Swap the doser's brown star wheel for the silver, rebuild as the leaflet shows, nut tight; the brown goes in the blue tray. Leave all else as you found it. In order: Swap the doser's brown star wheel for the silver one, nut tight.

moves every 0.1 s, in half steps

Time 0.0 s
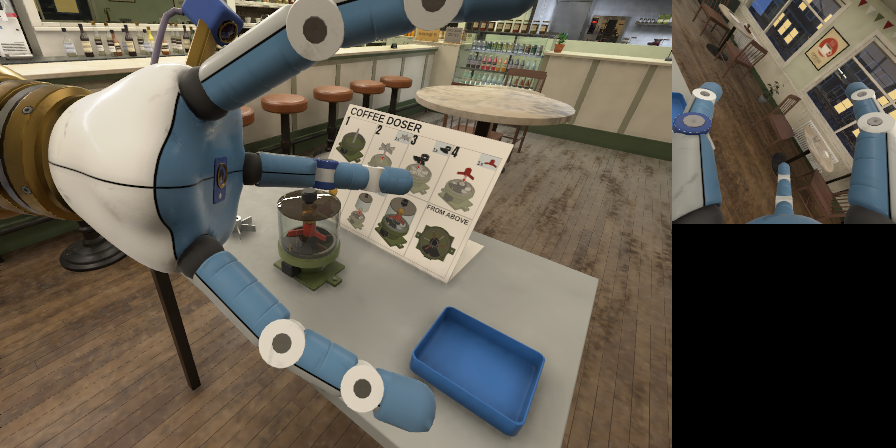C533 R507524279599508490493469405142t500418647i571541647m429541647e395476237

hold
R501498506502498499500
R503494533507486500500
R506486578517468502500
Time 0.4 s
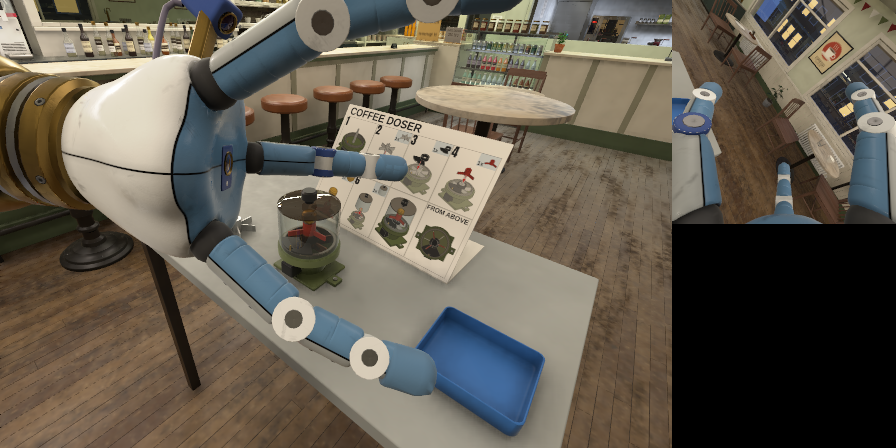C533 R507523284600508498500473404142t500418647i571541647m429541647e395476237

R499480626525450504500
R485476664531434510500
R459480687530422520500
R429488688523418531500
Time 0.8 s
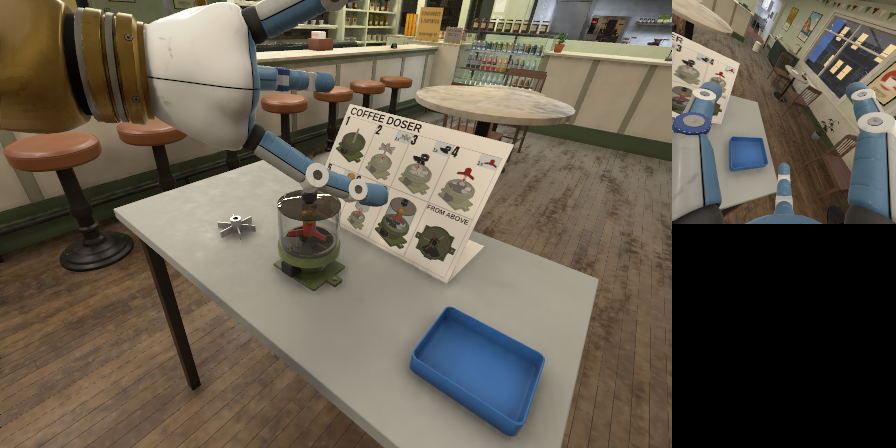C533 R501520321588514546547496412142t500418647i571541647m429541647e398476237

R407502666510422541500
R399518631497432546500
R403530587482446545500
R419534548473464541500e521498492
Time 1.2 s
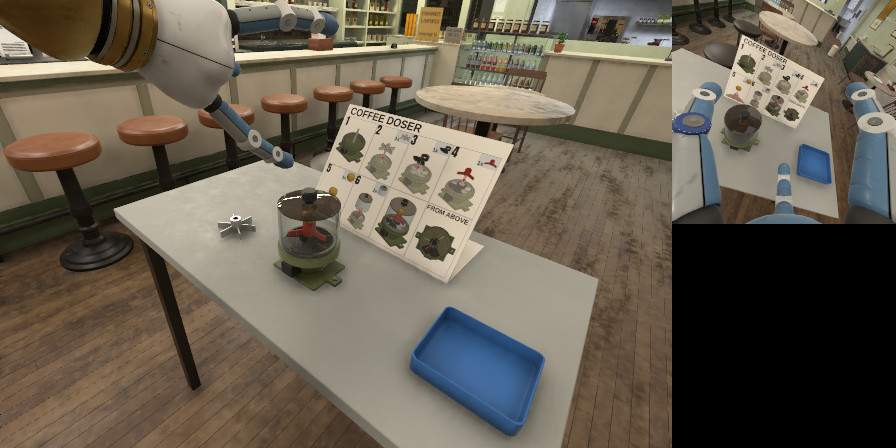C533 R480525346552540575578513439142t500418647i571541647m429541647e402475235

R441532518471480533500e519500496
R466528497472492523500e517500497
R481520491479498515500e513500499
R493510492486500508500
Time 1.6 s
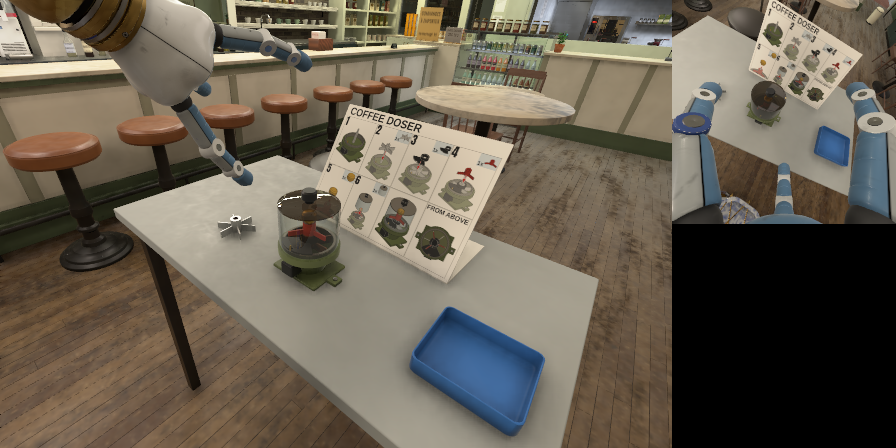C533 R473531345542560568579514440142t500418647i571541647m429541647e405475234

R498504497
hold
hold
B501501500
B506504500
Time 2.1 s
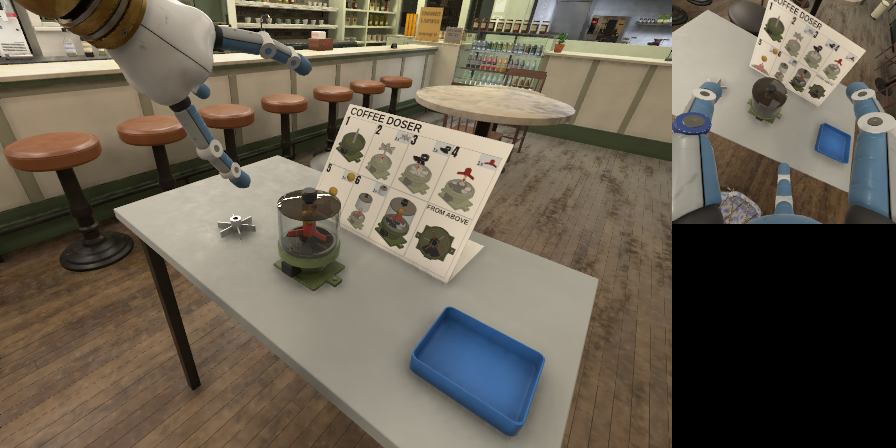C533 R472531345541561567579514440142t500418647i571541647m429541647e406475234

B516509500
B526516500
B534521500
B539524500
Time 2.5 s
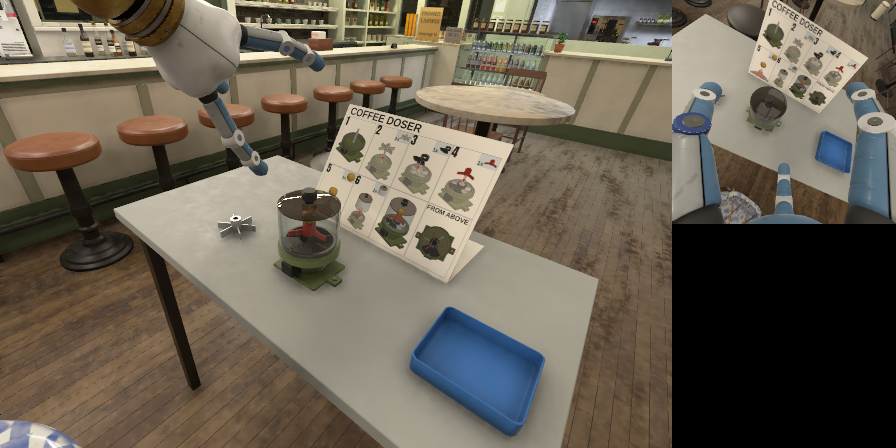C533 R477531356541561568579514440142t500418647i571541647m429541647e410475245

B541525500
B540525500
B536523500
B530519500
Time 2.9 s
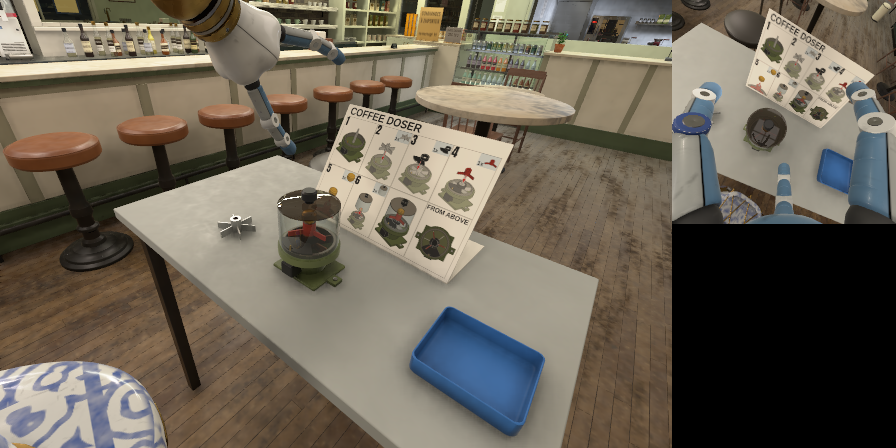C533 R484531375541562567579514440142t500418647i571541647m429541647e417475264

B521513500
B511506500
hold
hold
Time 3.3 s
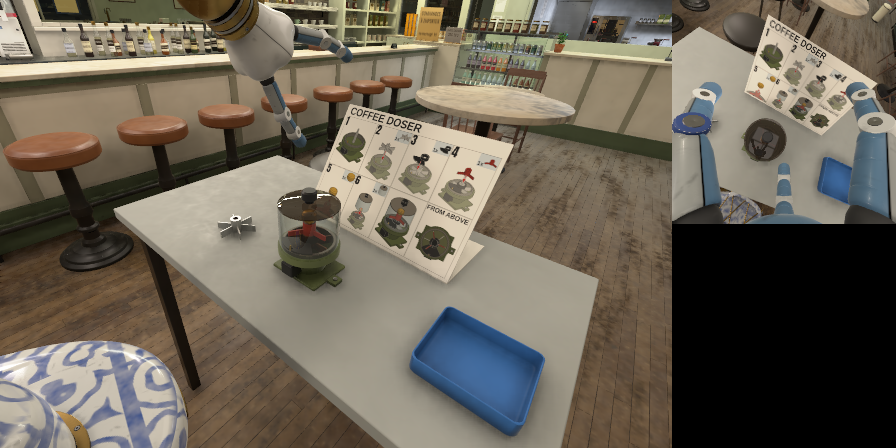C533 R486531381541562567579514440142t500418647i571541647m429541647e419475270

hold
hold
hold
R501512502491500505500t500502500i499499500m501499500
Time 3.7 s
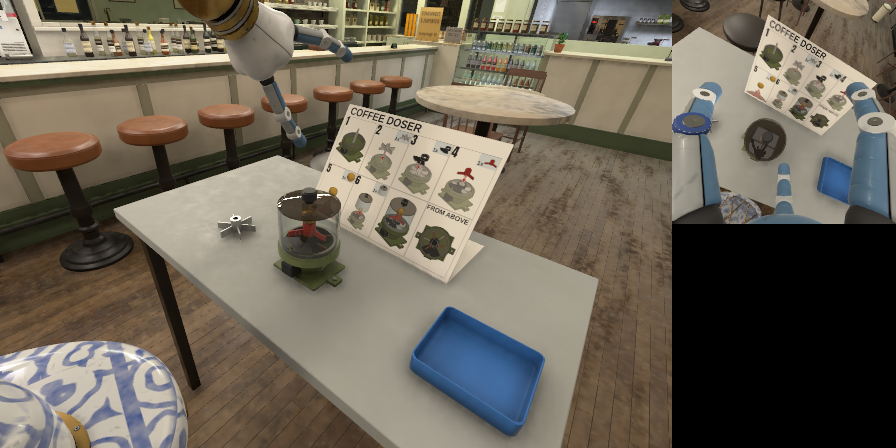C533 R486531381541561567579514440142t500418647i571541647m429541647e419475270

R506524506483500510500t500505500i496498500m504498500
R507532508478500513500t500505500i496498500m504498500
R507534508475500517500t500506500i494497500m505497500
R504534507475500517500t500510500i491495500m508495500
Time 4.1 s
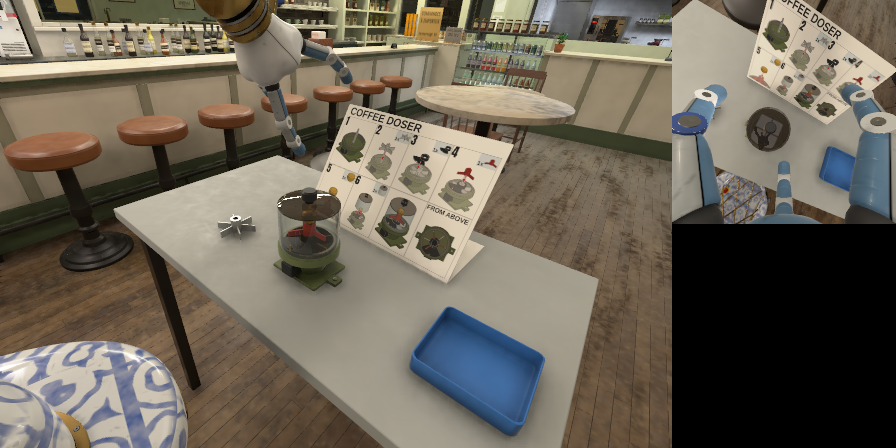C533 R487537381536573559578512438137t500423647i567539647m433539647e424475278

R505536509474500515500t500506502i491495503m509495503
R506534506474500515500t500497500i500500499m500500499
R506534506474500515500t500500499i498499499m502499499
R506536506476502514500t500507498i494496498m506497498
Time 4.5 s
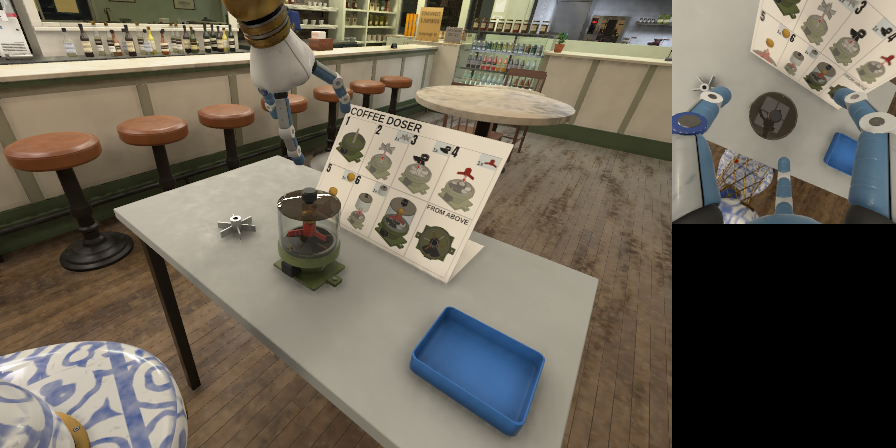C533 R488546382525587541577508436124t500427647i560535647m440535647e430476288

R504536507477502516500t500511499i491495499m509495499
R504536507475500517500t500511500i490494500m510494500
R505536504474500515500t500508500i489494500m511494500
R503536505476500514500t500506500i490494500m511494500
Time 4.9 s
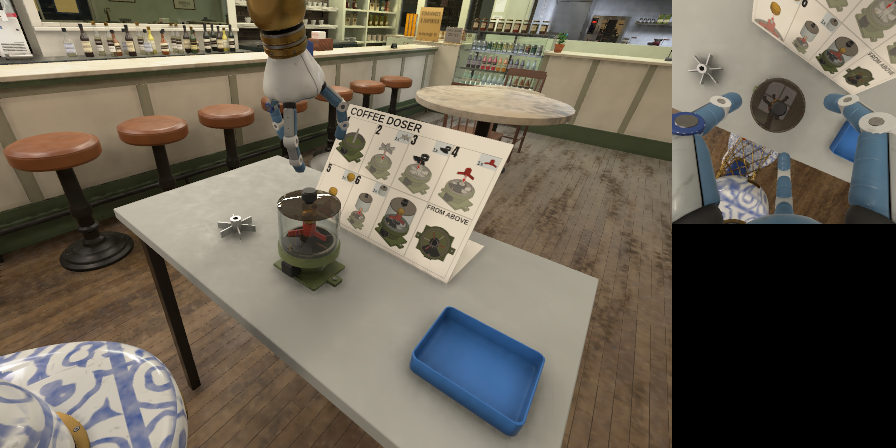C533 R488554383515596524576505435097t500441647i548528647m451528647e437479300

R503536505477500516500t500505500i495497500m510494500
R503538505475500517500t500507500i496497500m504497500
R503538505476500514500t500508500i496497500m504497500
R502540503481500511500t500509500i496497500m504497500
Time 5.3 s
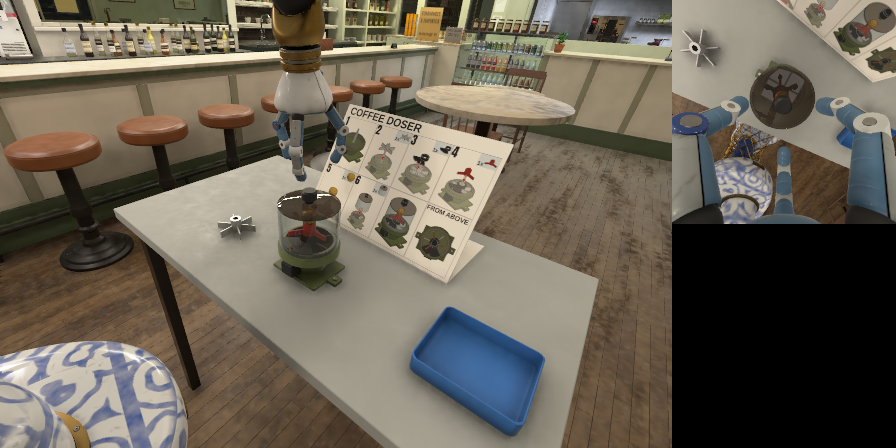C533 R488562384504600506575501434080t500449646i541524646m460523647e444485311

R501538502486500508500t500510500i496498500m504498500
R502526499t500505500i495498500m504498500
R500510500498500501500t500505500i496498500
Rt500507499i489494498m511494498
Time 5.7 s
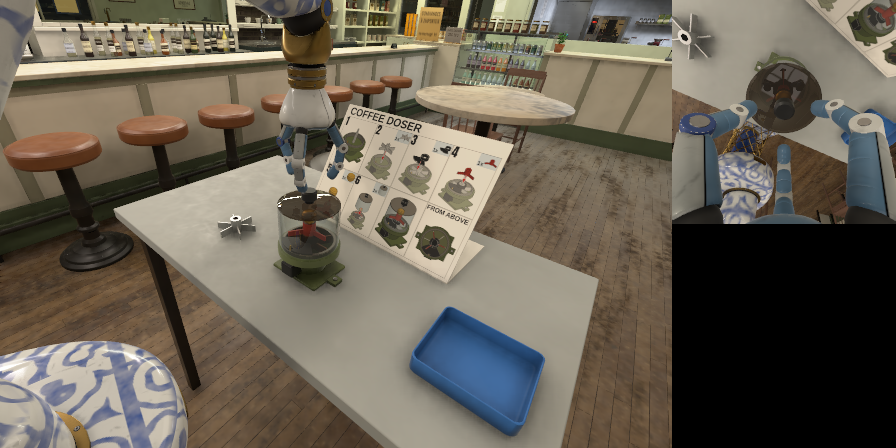C533 R489567384500600500575500434067t500458647i536521647m464521647e446488316

R500498500t500502500i499499500m501500500
hold
hold
R500510500t500501500i499499500m501499500
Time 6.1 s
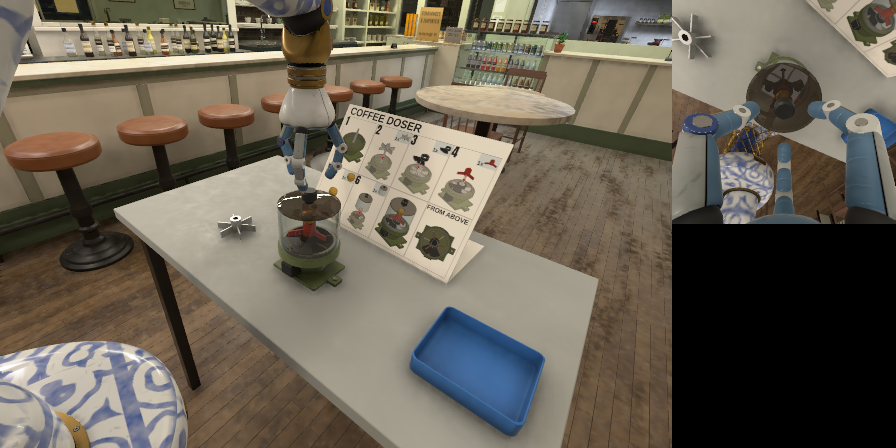C533 R489567384500600500575500434063t500460646i535520646m466520646e446488316

R500522500t500505499i493496499m507496499
R500528500t500502500i498499500m502499500
R500530500t500506500i496498500m504498500
R500530500t500504501i497498501m503498501
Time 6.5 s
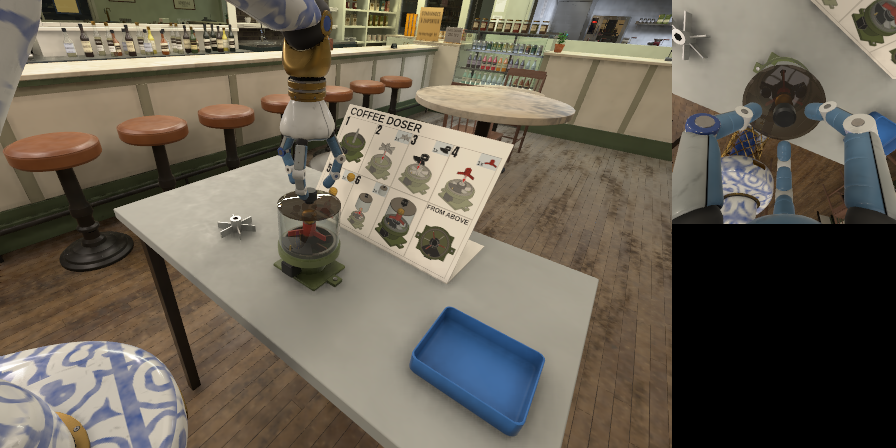C533 R489573384500600500575500434055t500464646i531518646m470518646e447489317

R500530500t500504500
R502518499t500504500i496498500m504497500
R502506499t500504499i495498498m505497498
Rt500509498i489494496m511494496
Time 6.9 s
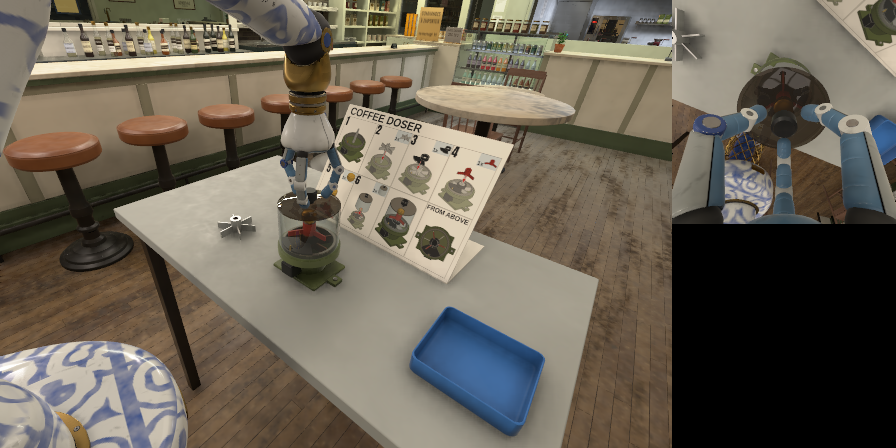C533 R489577384500600500575500434043t500470646i526515646m474515646e448490318

Rt500503500i497498500m503498500
Rt500503501i499499502m501499502
Rt500502501i500500502m500500502
Rt500504501i497498501m503498501
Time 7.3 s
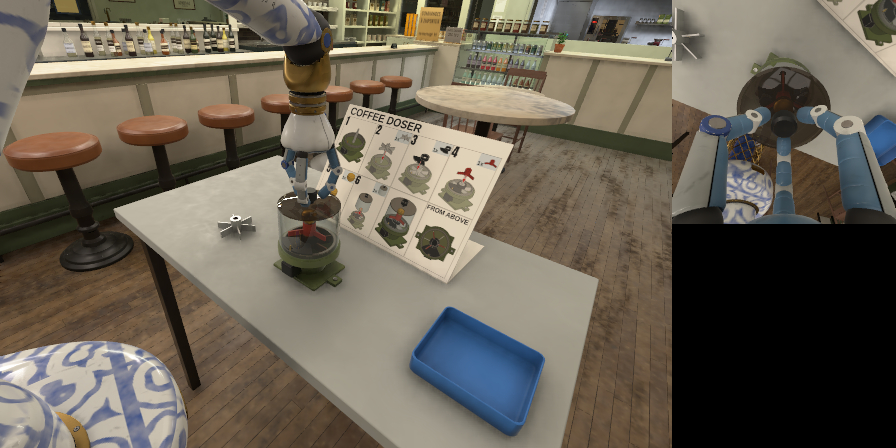C533 R489577384500600500575500434034t500475646i522513647m478512647e447490318

Rt500504500i496498500m504498500
Rt500505500i496498500m505498500
Rt500501500i499500500m505497500
Rm505497500
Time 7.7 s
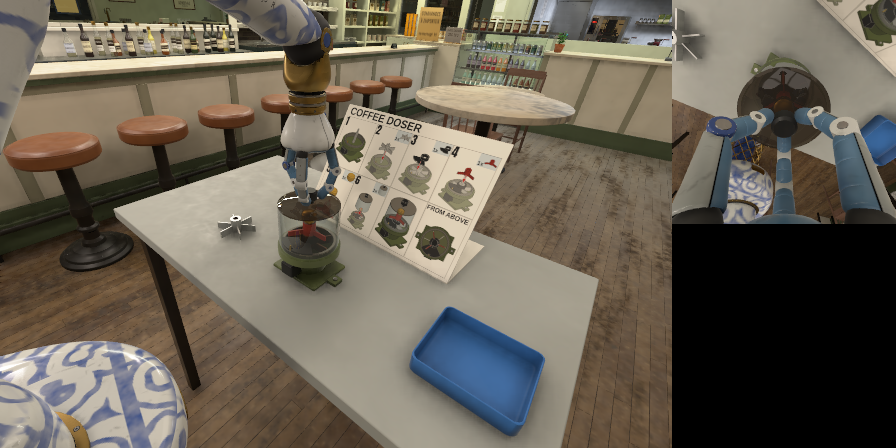C533 R489577384500600500575500434027t500477647i520512647m483510648e447490318

Rt500505498i493496497m506496497
Rt500512495i486492493m512493493
Rt500513494i485491492m513493492
Rt500512495
Ri486491493
hold
Rm513492493
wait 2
Rt500512495i485490492m514492492
R500498500
Rt500513495m515491492
Ri484490492
Rt500513494m515491491
Ri483489491m516491491
R500484500t500514494m516490491
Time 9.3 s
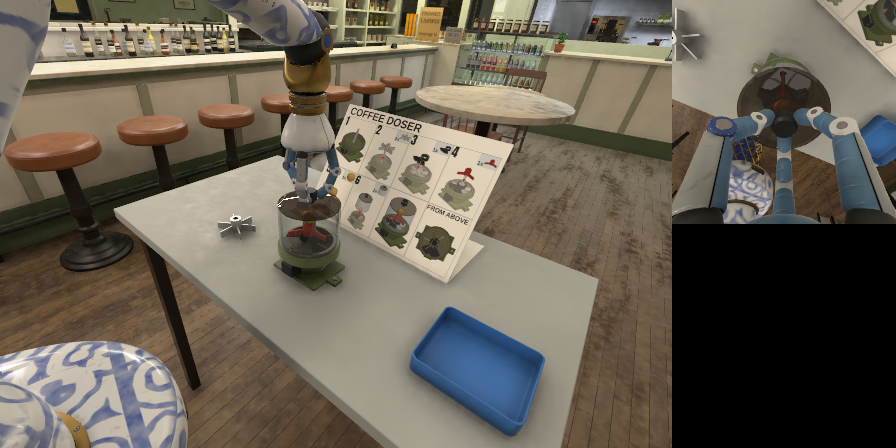C533 R489577384500600500575500434024t500480646i518511646m484510646e448490318

R500460500
R499440498i482489490m517490490
R499432498t500515493i481488490
R500428500
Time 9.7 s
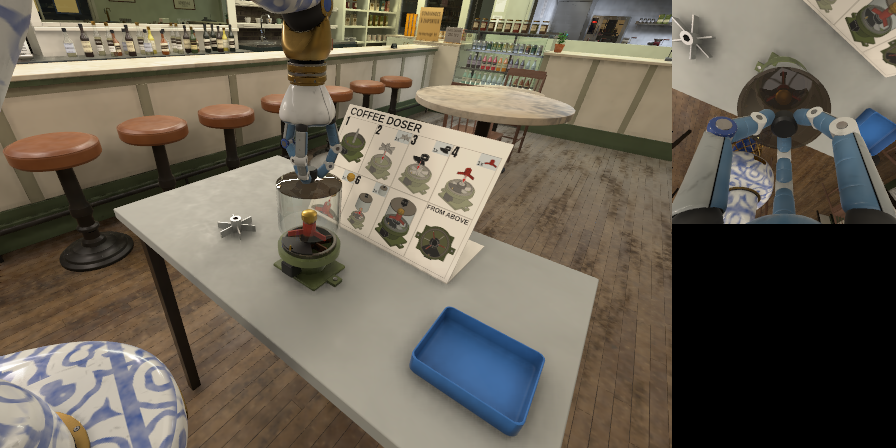C533 R489564384500600500575500434023t500480646i518511646m484509646e446488315

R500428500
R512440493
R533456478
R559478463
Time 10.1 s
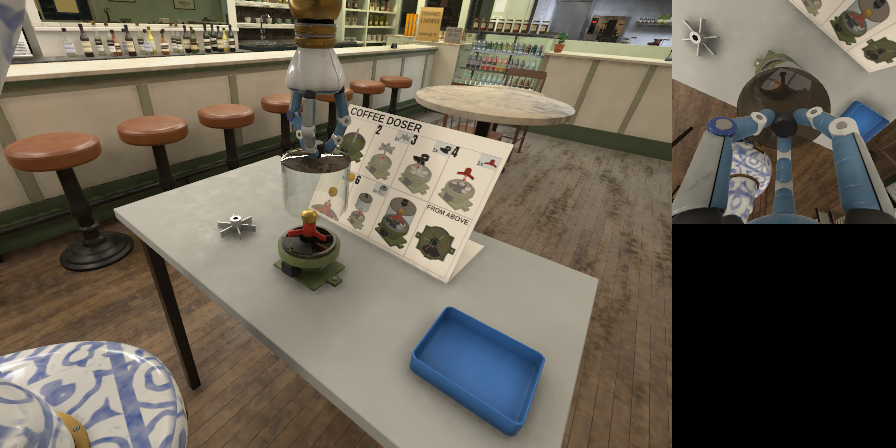C533 R494553381500600500575500434023t500480646i518511646m484509646e447487314

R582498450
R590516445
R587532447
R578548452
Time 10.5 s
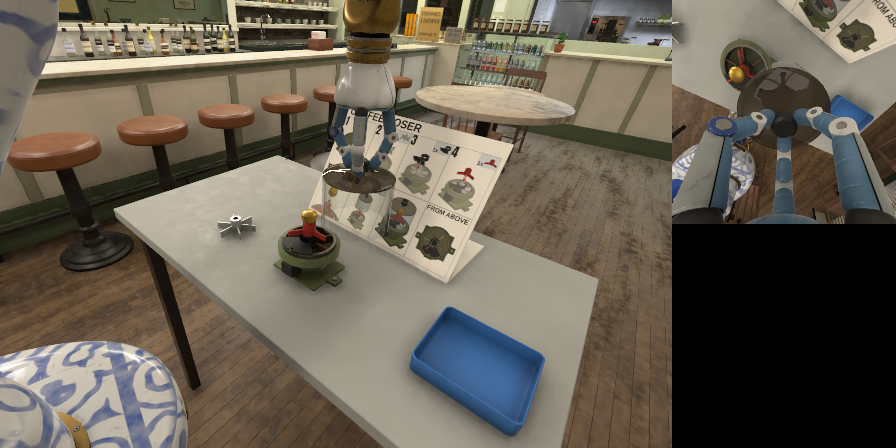C533 R512558370500600500575500434023t500480646i518511646m484509646e454489312

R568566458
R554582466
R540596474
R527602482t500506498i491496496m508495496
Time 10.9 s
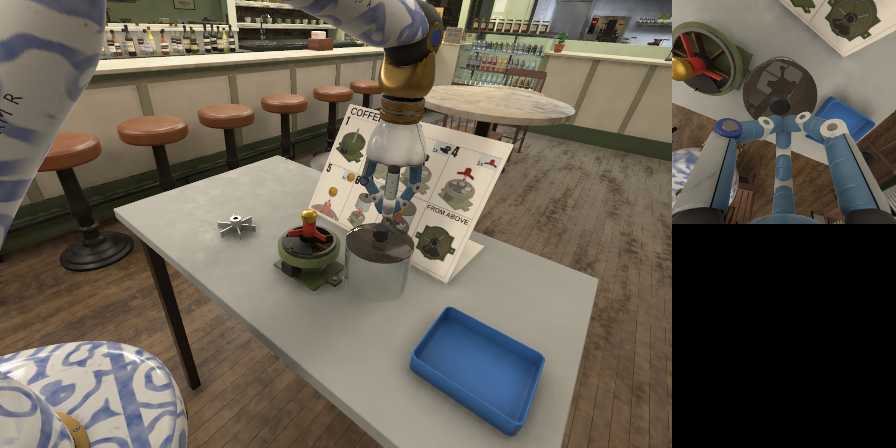C533 R523576364499600500575501434000t500491641i506502641m494502640e461494313

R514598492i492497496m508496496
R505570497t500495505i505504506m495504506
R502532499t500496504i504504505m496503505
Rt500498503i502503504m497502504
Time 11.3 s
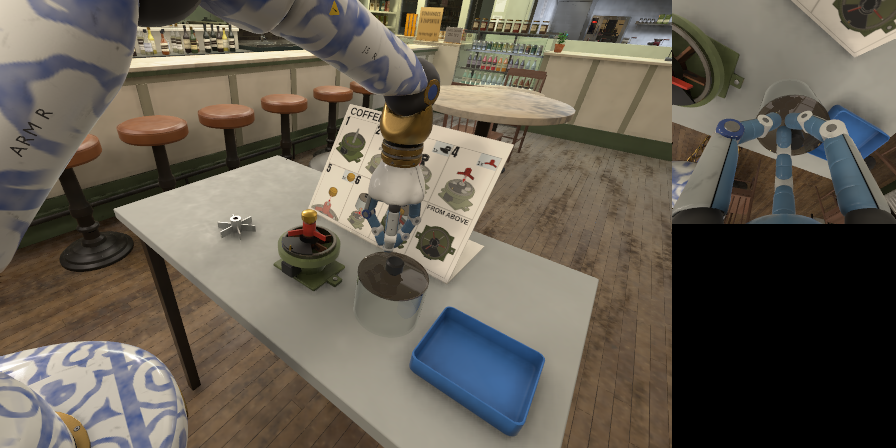C533 R524589363500600500575500434006t500487646i510505646m491505645e465497315

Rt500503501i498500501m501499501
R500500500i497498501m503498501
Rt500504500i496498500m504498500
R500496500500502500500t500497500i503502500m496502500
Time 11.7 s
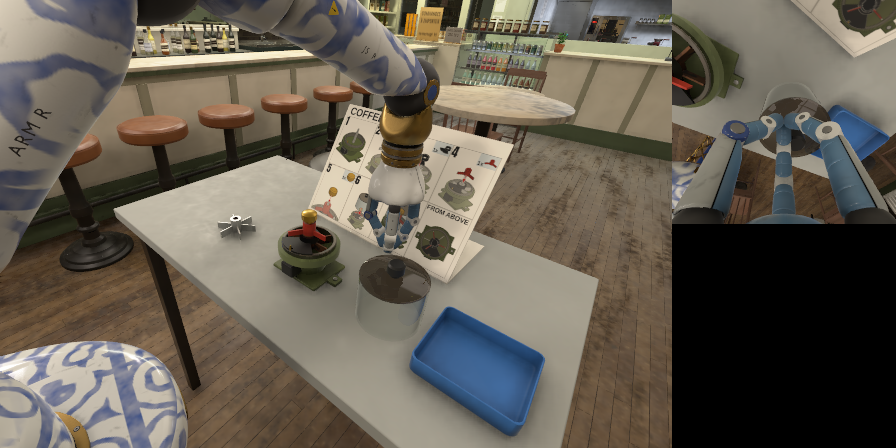C533 R524589363500600500575500434001t500491647i507504647m493504647e465497315

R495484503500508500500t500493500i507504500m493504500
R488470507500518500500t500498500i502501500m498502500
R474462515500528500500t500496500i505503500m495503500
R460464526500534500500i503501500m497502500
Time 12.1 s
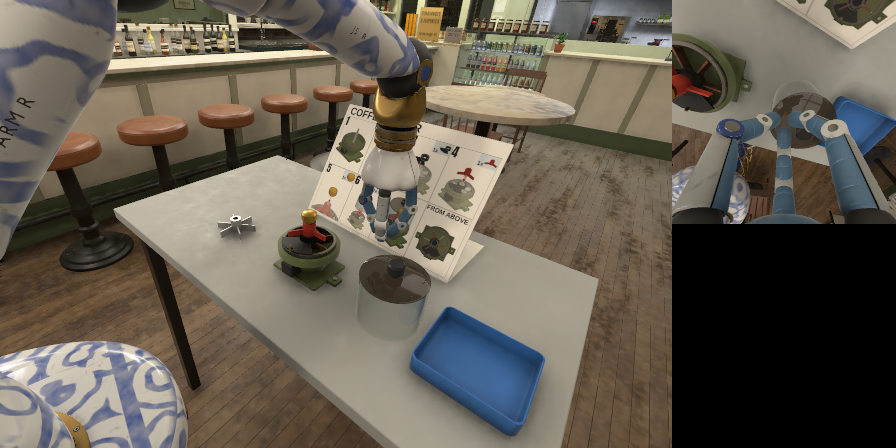C533 R521582365500600500564500423012t500485646i512507647m488507646e462495315

R449472532500536500500t500491500i508504500m492504500
R444480535500538500500t500498500i502501500m498501500
R440488535500538500500t500494500i505503500m495503500
R440492535501536502500t500498500i502502500m498502500
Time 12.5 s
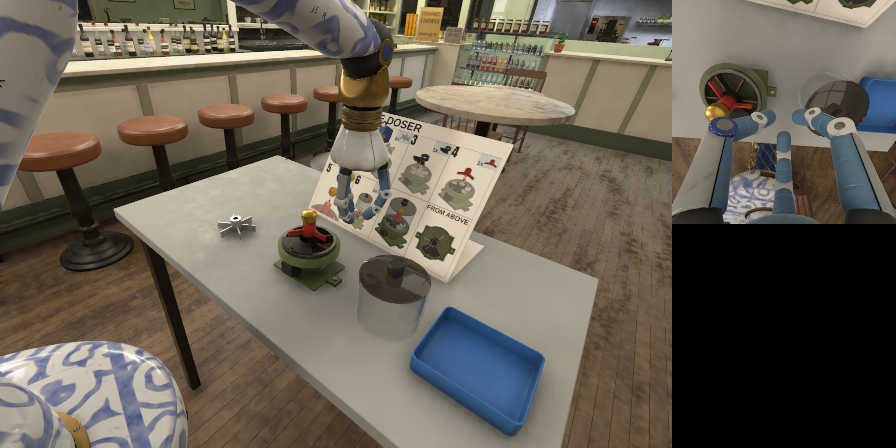C533 R508579372501600500540500408024t500479646i518510647m482510646e454492317

R441496537501536502500t500492500i507504500m493504500
R441498537500538500500t500493500i506504500m493504500
R441502537500538500500i505503500m495503500
R442506536501536502500
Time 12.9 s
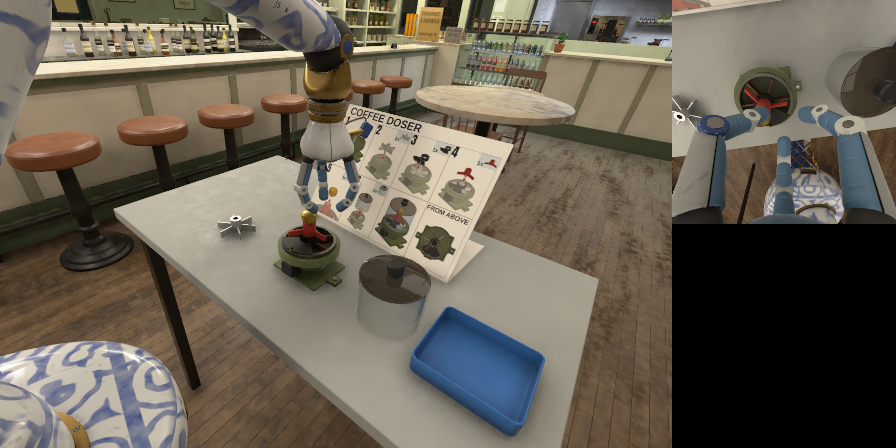C533 R495579380500600500513500401039t500472646i524514647m476514646e447491319

R453516530501532502500
R464524521500528500500
R479534512500516500500
R493540504
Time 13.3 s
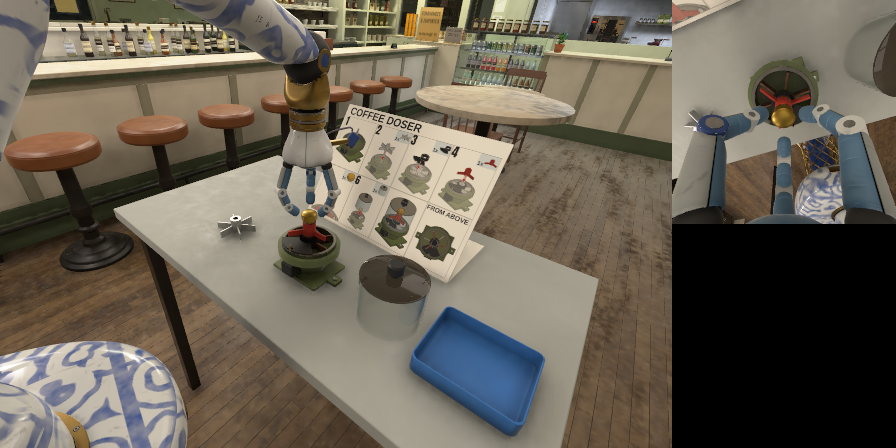C533 R489585384500600499497500400040t500471646i524514647m476514647e443492323

R500528500
R500510500
hold
Rt500503500i497498500m502499500
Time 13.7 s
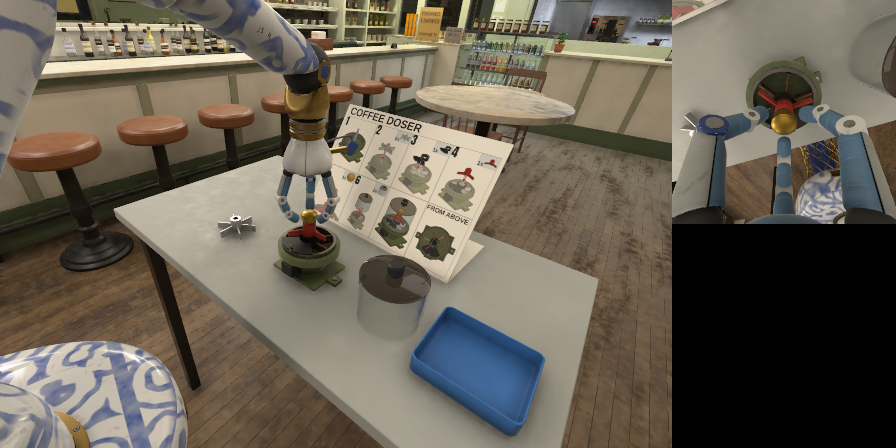C533 R489587384500600500497500400040t500471646i524514647m476514647e444493324

Rt500505500i495497500m504497500
hold
Rt500505500i495497500m504497500
Rt500505500i495497500m504498500
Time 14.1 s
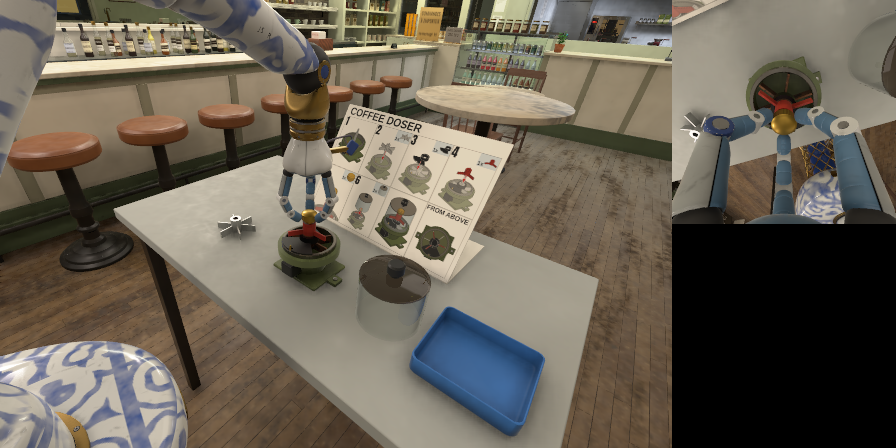C533 R489587384500600500497500400029t500477647i519511647m480511647e444492324

Rt500505500i495497500m504498500
Rt500499500i500500499m504498500
Rt500502500i497498499m501500500
Rt500514494i483490491m515492492
Rt500523488i472484482m525486483
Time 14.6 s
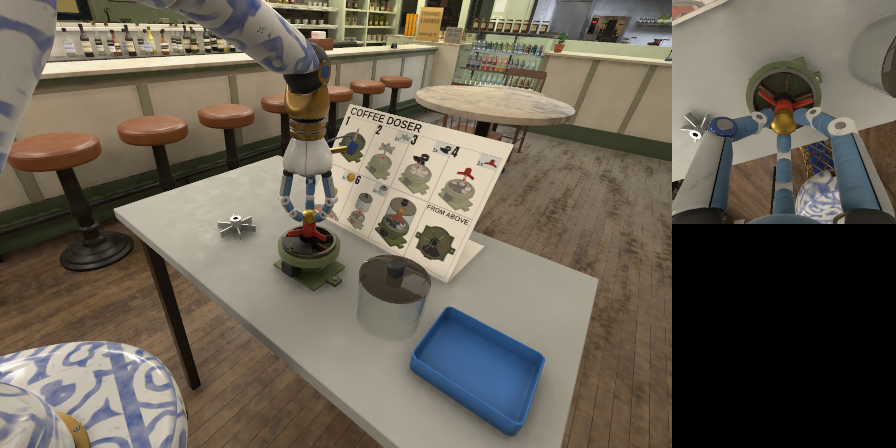C533 R489587384500600500497500400023t500480647i517510647m483510646e444492324

Rt500523487i471483480m527484482
Rt500522488m526485483
hold
Rm525485483
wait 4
R499496498
hold
hold
R499496498500486500500t500522488i471483480m525484482
R499496498500468500500t500525486i468482477m528482479
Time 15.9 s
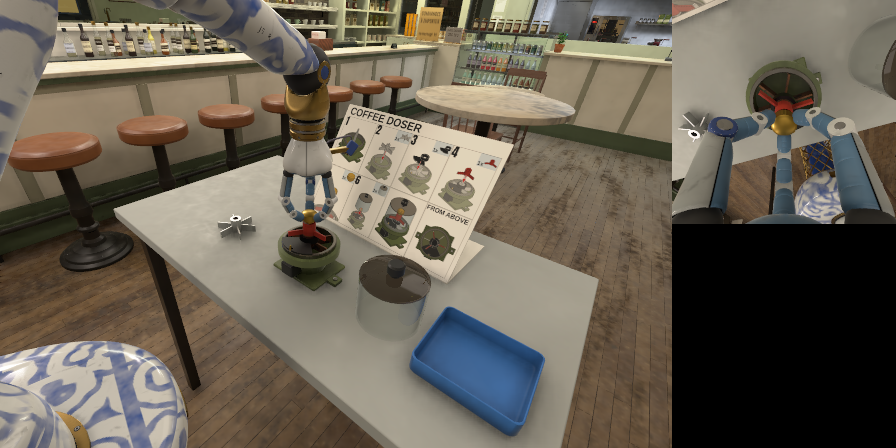C533 R489587384500600500501500400022t500481646i517510646m483509646e444492324

R499496498500460500500t500527484i466480474m532482476
R499496498500460500500t500530481i465477470m535482472
R499496498500460500500i467476471m537483472
R497496499500460500500i469474471m538485471
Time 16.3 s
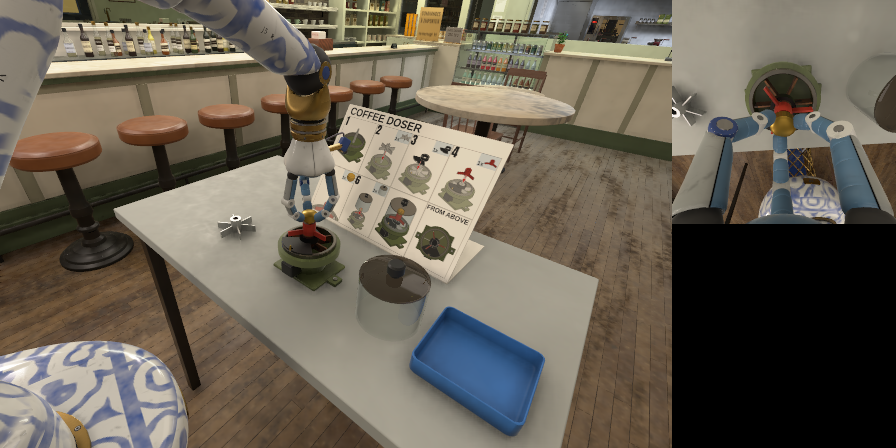C533 R489588384500600500529500404022t500481646i512513646m480505646e446492323

R496496498498460501500i471473472m539487471
R496496498498460501500
R496496498500458500500i472471472m540488471
R496496498500460500500
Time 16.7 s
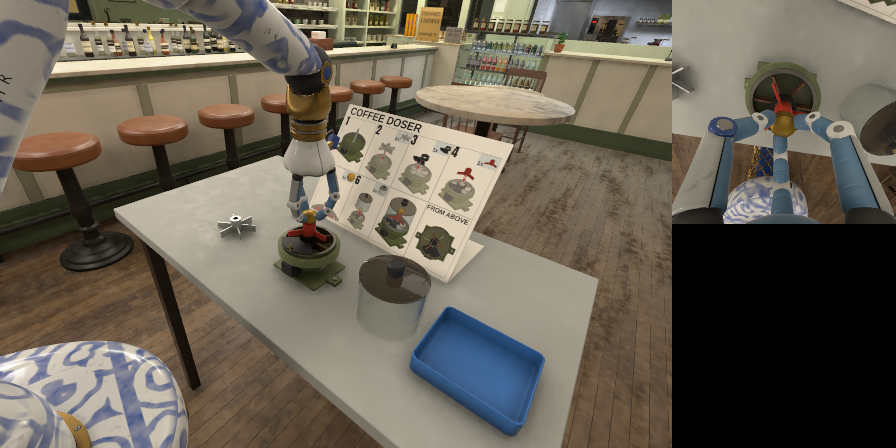C533 R489587384500600500556500417021t500481646i513513646m481506646e447492322

R496496498500476500500
hold
R500496500500498500500t500524486i471478477m530486479
Rt500521489i473482482m525487484
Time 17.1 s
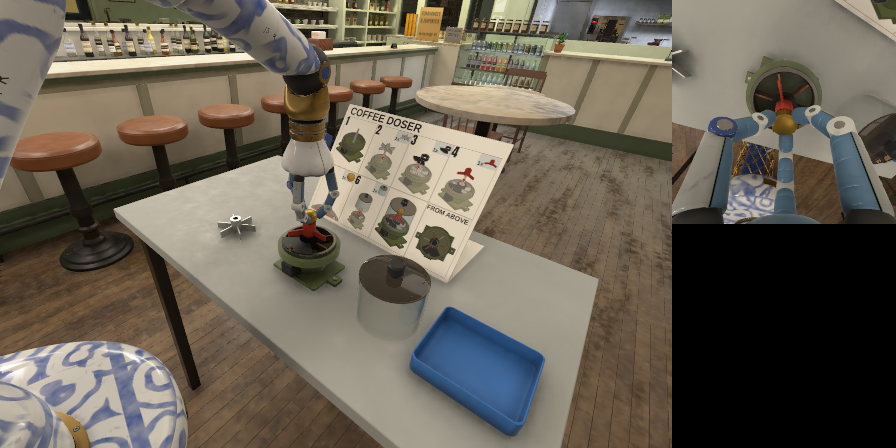C533 R489587384500600500564500423022t500481646i519508647m486511645e447492321

R500496500500496500500t500522488i471482480m525485483
R500496500500486500500
R502496499500470500500t500519490i474484483m522487486
R502496499498438501500t500514494i481487489m516492491
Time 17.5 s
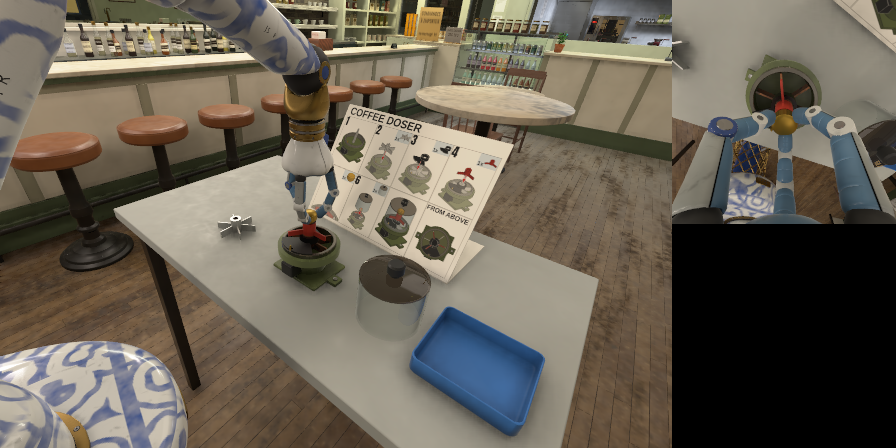C533 R489587384500600500572500431022t500481646i518509647m485510646e448492321

R500496500498408501500t500513494i483488490m515492492
R500498500498394501500
R500498500500392500500t500515493i481487489m517491491
R500498500500392500500t500516493i479486488m518491490
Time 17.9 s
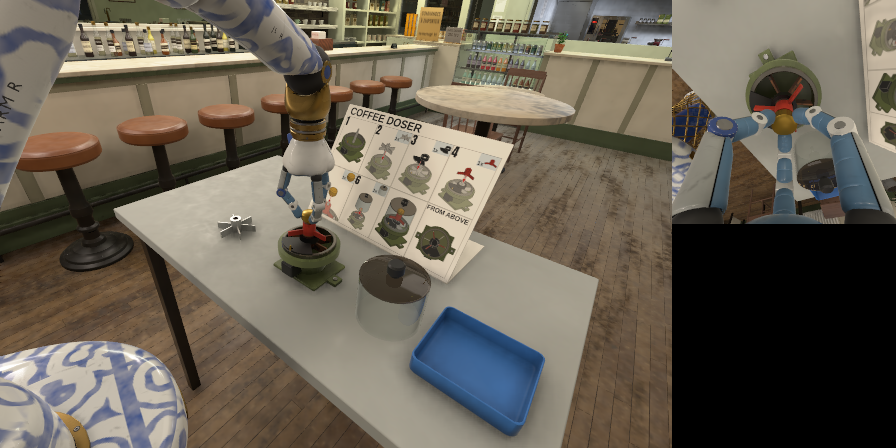C533 R489587384500600500600500497023t500480646i518509647m484510646e452492319

R498498501497392499500t500516492i479486487m518490489
R498498501497390499500i479486488
R500498500498390501500t500515493i480486488
R499498498498392501500
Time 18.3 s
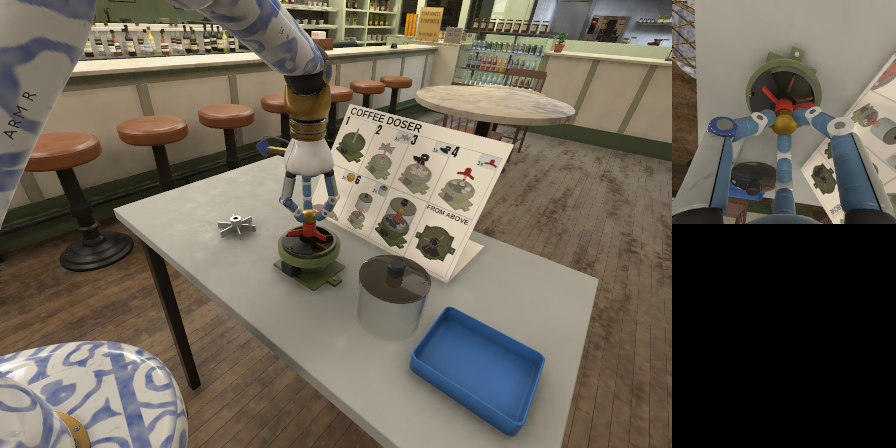C533 R489587384500600500578500563023t500480646i518510647m484510646e456492316

R497498499497392499500e526504485
R497498499497392499500
R499500498498392501500
R499500498498392501500
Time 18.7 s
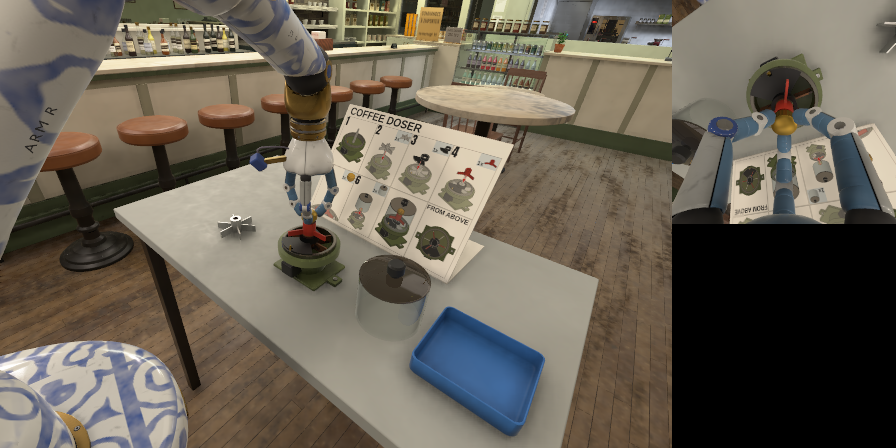C533 R489587384500600500499500600023t500480646i518510647m484510646e461494314

R499500498498392501500
R499500498499392498500
R498500497499392498500i481487489m518491490
R498500497497392499500
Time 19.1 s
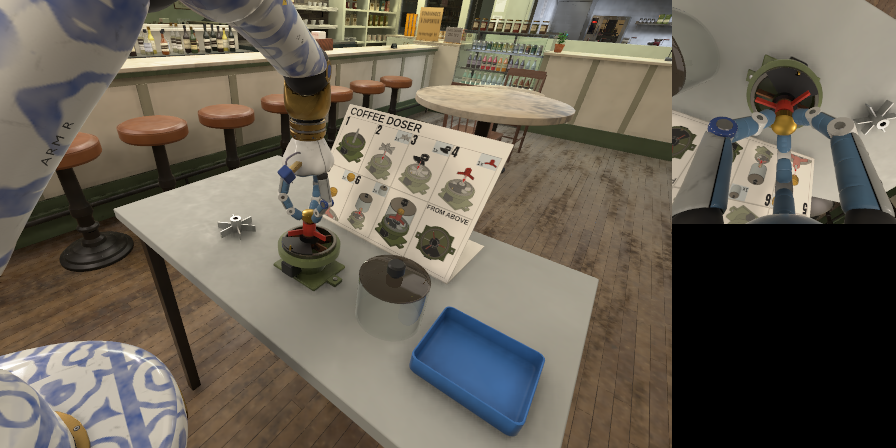C533 R489587384500600501427500568023t500480646i517510647m483510646e465495311

R499500498497392499500
R499500498498390501500
R499500498498390501500
R499500498497392499500
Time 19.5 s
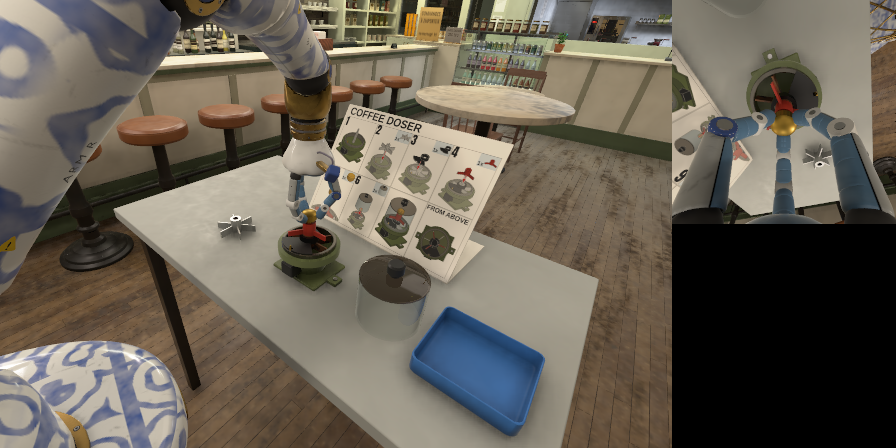C533 R489587384500600500400500494023t500480646i517510646m483509646e471498309

R499500498499392498500
R499500498500392500500e530520485
R499502498498400501500
R499502498500436500500
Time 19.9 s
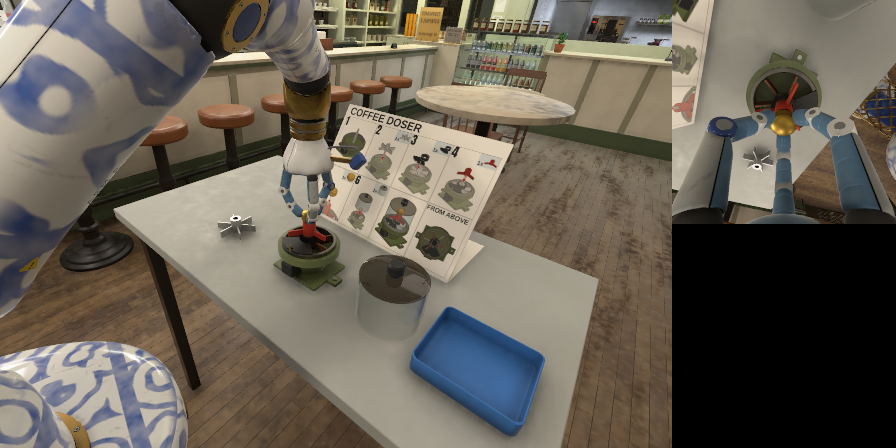C533 R489587384500600500433500425023t500480646i517510646m483509646e476502307

hold
hold
hold
Rt500508497i490493496m510496496
R500500500498506501500t500499500i499500500m501500500
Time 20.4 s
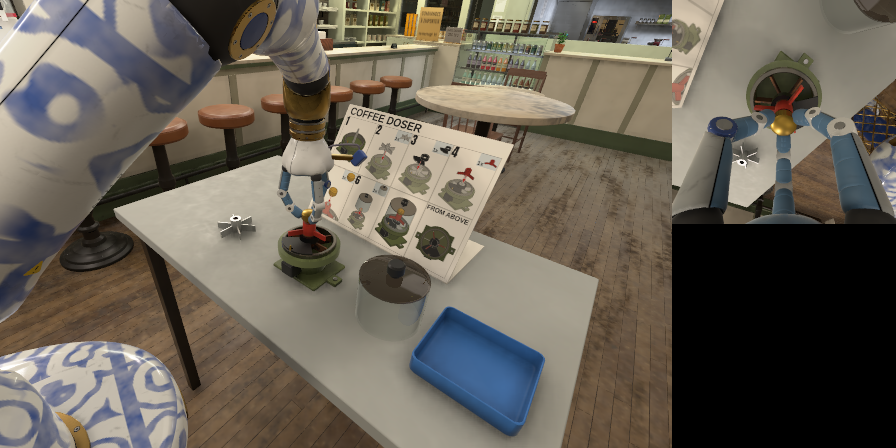C533 R489587384500600500442501419023t500480647i517510647m483509646e477502306

R502500499498518501500i501500500m499500500
R502502499500534500500t500499500i501501500m499501500
R500502500502566499500t500499499i501501499m498501499
R500500500502594499500t500498500i502502500
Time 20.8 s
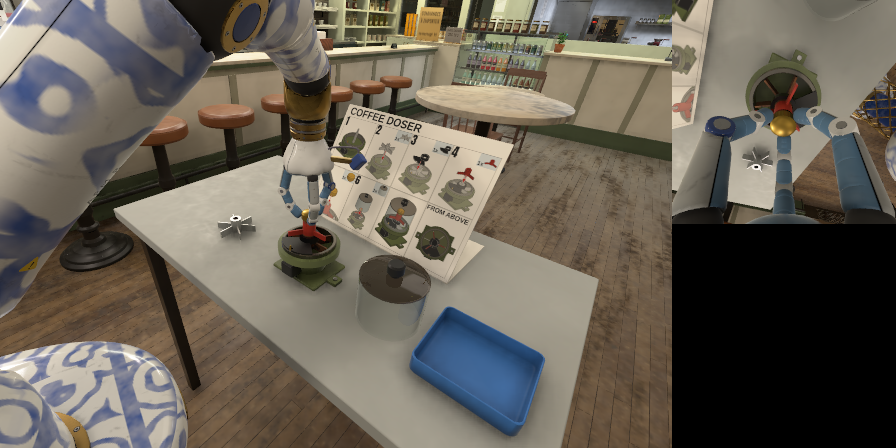C533 R489587384500600500422500438028t500477647i519510647m481511646e475501307

R500498500502608499500t500495500i505503500m495502500
R500498500503610501500t500496500i504503500m496502501
R499498498501610502500t500498500m497502501
R500498500501612502500
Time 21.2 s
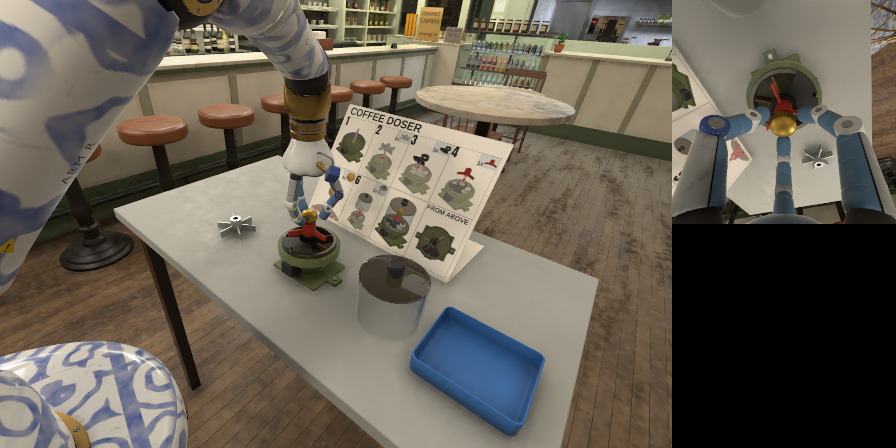C533 R489587384500600500401500513037t500473647i523513647m477513647e469497309

R500498500502610499500
R500500500500610500500
R500498500500610500500
R500498500500610500500
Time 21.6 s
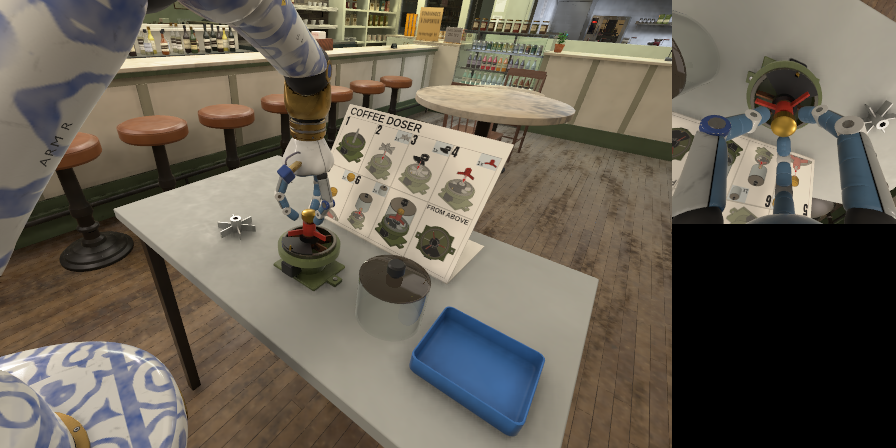C533 R489587384500600500443500582037t500473647i523514647m477513647e464495312

R500498500502610499500
R500500500502610499500
R500500500503610501500
R500500500503610501500
